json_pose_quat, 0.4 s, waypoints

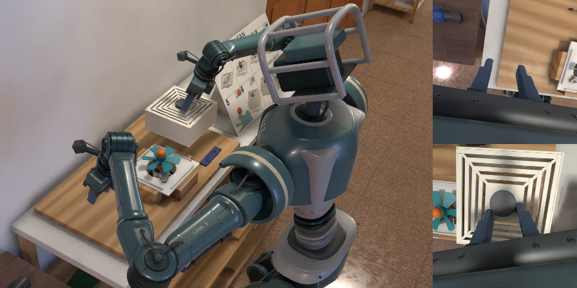R 478 -100 201, 36 14 -92, 38 -93 1, 39. L 389 374 224, 37 1 -93, 6 -100 1, 40. Base. Camera -382 1054 1220, 42 -65 -63, -81 -58 6
{"right": {"position": [0.478, -0.100, 0.201], "rotation": [0.034, -0.962, -0.188, -0.195], "gripper": 0.039}, "left": {"position": [0.389, 0.374, 0.224], "rotation": [0.001, 0.981, 0.031, 0.191], "gripper": 0.040}, "base": [0.000, 0.000, 0.000]}

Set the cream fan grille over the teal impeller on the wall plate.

{"right": {"position": [0.454, 0.014, 0.270], "rotation": [0.035, -0.962, -0.189, -0.196], "gripper": 0.033}, "left": {"position": [0.388, 0.374, 0.224]}}
